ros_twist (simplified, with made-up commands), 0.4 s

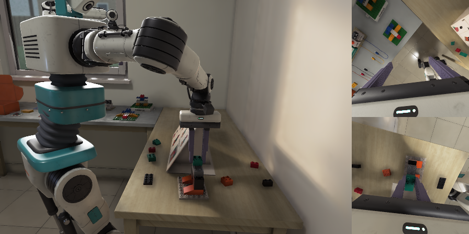R 276 -447 106, 0 0 -100, -72 69 0, 30. L 436 339 396, 0 0 -100, 0 -100 0, 128. Base. Camera -270 -864 445, 69 67 -27, 70 -72 3

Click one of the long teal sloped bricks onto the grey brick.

right_twist: {linear: {x: 0.001, y: 0.001, z: -0.039}, angular: {x: 0.00, y: 0.00, z: 0.00}}
right_gripper: {position: 0.021}
left_twist: {linear: {x: 0.000, y: 0.000, z: 0.000}, angular: {x: 0.00, y: 0.00, z: 0.00}}
left_gripper: {position: 0.128}
cmd_vel: {linear: {x: 0.000, y: 0.000}, angular: {z: 0.000}}
